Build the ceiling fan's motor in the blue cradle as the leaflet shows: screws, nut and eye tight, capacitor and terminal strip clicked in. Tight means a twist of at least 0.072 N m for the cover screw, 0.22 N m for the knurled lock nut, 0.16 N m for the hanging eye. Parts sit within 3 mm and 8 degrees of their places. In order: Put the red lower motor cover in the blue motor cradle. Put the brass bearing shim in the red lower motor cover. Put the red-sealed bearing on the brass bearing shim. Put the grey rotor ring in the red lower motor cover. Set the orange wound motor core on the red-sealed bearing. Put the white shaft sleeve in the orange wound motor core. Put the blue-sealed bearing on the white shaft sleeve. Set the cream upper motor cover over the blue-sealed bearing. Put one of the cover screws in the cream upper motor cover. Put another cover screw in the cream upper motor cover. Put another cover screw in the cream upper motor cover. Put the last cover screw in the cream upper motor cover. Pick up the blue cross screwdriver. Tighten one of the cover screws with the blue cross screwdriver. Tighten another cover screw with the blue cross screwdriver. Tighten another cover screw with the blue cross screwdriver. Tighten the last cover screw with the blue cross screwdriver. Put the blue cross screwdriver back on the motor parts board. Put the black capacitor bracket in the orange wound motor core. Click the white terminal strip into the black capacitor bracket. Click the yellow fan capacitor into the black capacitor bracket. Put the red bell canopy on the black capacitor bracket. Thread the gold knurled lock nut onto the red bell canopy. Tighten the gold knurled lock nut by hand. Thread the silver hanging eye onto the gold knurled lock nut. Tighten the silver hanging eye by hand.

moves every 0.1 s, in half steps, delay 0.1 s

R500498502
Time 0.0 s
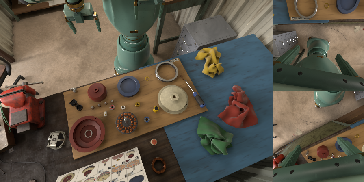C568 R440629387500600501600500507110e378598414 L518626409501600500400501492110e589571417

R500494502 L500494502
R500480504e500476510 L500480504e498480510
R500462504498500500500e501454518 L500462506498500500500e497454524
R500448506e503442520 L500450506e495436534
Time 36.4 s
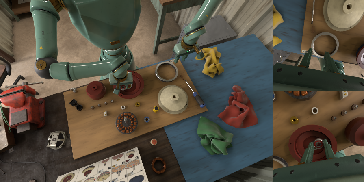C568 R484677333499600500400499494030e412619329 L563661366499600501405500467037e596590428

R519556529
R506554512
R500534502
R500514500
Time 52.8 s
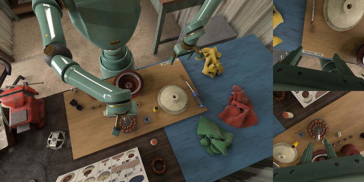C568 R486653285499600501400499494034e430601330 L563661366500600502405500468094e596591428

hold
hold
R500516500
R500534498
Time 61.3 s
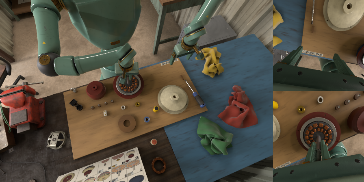C568 R489668340499600501400499495014e419611328 L563661366499600502405500468094e596591428

hold
R498500502500500500500
hold
R498494500
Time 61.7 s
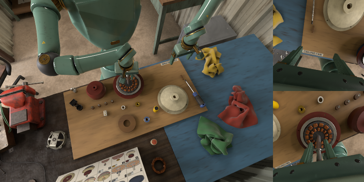C568 R490668340500600501400500495032e419611328 L563661366499600502405500468094e596591428

R498474502
R498450502
R498422498
R496416486496490498500
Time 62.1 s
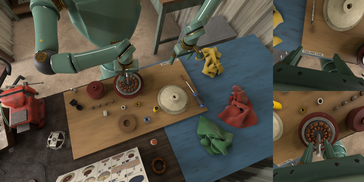C568 R489661340500600501400500495032e419607328 L563661366499600502405500468094e596591428

R493434466488466490500
R488462444479442483504
R486486428473428479500
R483502423469422477500
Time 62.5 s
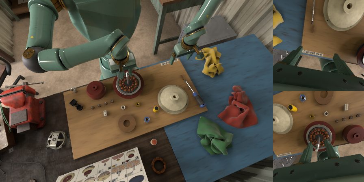C568 R488649332510599492406506466036e413601326 L563661366499600502405500468094e596591428

R485506420469420475500
R485510424469420475500
R488518434469420475500
R490532446471430477503
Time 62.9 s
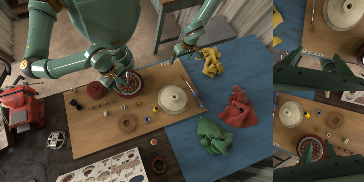C568 R484651316534593483442507419036e399617329 L562661366499600501405500468094e596591428

R490550454479452485500
R493566466488476492496
R495578480496490496500
R498586492
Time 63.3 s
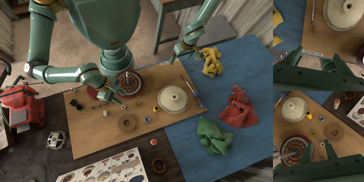C568 R482662307547587485470499404035e390630335 L563661366499600501405500468094e596591428

R500590498
R500588502
R500588502
R500580502
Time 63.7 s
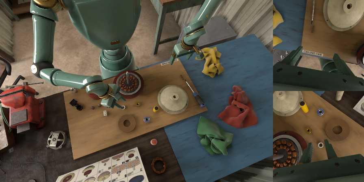C568 R482683306547587485471499404035e390641342 L563661366499600502405500468094e596591428

R500560502
R500536502
R500516502
hold
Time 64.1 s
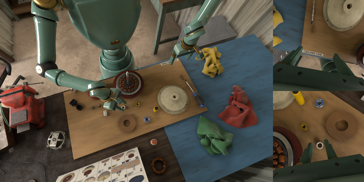C568 R482692307547587485471499404035e391644344 L562661366499600502405500468094e596591428

hold
hold
R498514500
R498526498
R500522500
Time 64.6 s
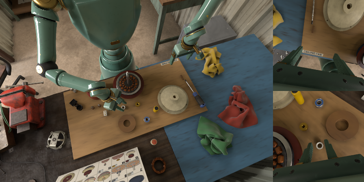C568 R482693307547587485471499404035e391645345 L563661366499600502405500468094e596591428

hold
hold
hold
hold
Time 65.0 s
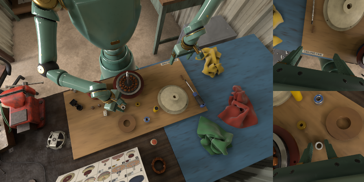C568 R482696307547587485471499404035e391646345 L563661366499600502405500468094e596591428

hold
R500498500
hold
hold
R500500500500500500484
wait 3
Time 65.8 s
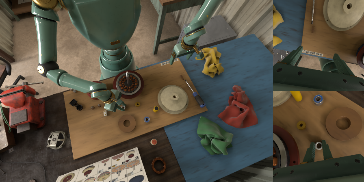C568 R482696306547587485471499404021e391646345 L562661366499600502405500468094e596591428

R500496500
R500478500e498500500
R500456502
R500430502
R500408502
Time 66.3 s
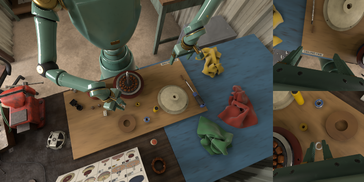C568 R482690307547587485471499404021e391645345 L562661366499600502405500468094e596591428

R500398504
R502398512500500500500
R505402526
R509406544
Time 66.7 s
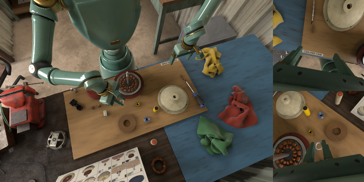C568 R482669308547587484470499404021e390637339 L563661366499600502405500468094e596591428

R514418564
R517430577
R519438585e525472483
R521442587
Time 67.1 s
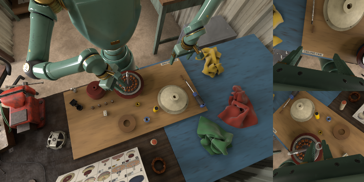C568 R486652321548586484470499405021e391629334 L563661366499600502405500468094e596591428

R521452587
R519468581
R512498556
R505524526
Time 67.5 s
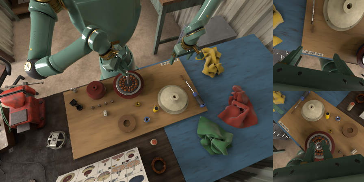C568 R490644338548586484470499405021e398622331 L563661366499600502405500468094e596591428

R500524508
R500508502
hold
hold
R500500504
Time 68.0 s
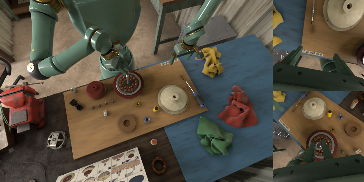C568 R491648339548587485470500404021e399625331 L563661366499600502405500468094e596591428

R502504506
R502516504
R500528502
R498536500
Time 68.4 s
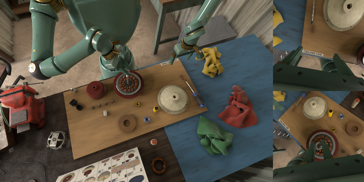C568 R491651340548587485471500404021e399627332 L563661366499600502405500468094e596591428

R500538500
R500534500
R500534500e495530516
R498544500
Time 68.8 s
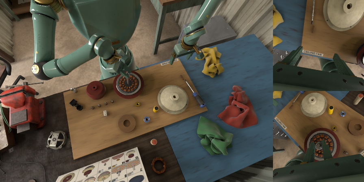C568 R491658340548587485471500404021e398631334 L563661366499600502405500468094e596591428

R498556502
R500568502
R500572500
R500566500
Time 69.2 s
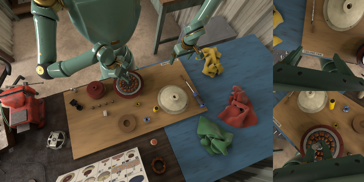C568 R491671340547587485471499404021e396639339 L562661366499600502405500468094e596590428

R498552500
R500538502
R500524502
R500512502
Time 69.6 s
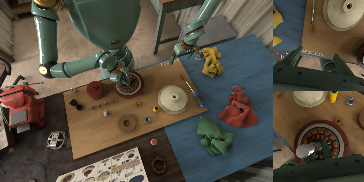C568 R491681340547587485471499404021e394644343 L562661366499600502405500468094e596591428

hold
hold
hold
R500500500500500500500
